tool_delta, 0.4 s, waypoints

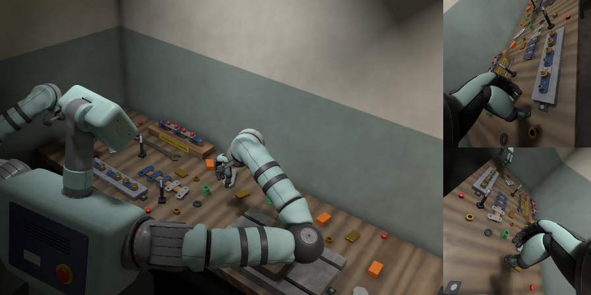R 41 815 1072, 0 100 0, -45 0 89, 26, tips 13 20 104, 17 59 105, 4 58 105. L -429 857 1313, 1 100 0, -97 0 -22, 32, tips 12 -17 105, 18 -62 105, 3 -62 105. Base. Camera 942, 2 55 84, 100 -4 0

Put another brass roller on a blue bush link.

R500500500500500500499t500500500m500500500 L454531532500500540501t500500500i500500500m500500500 B500500500
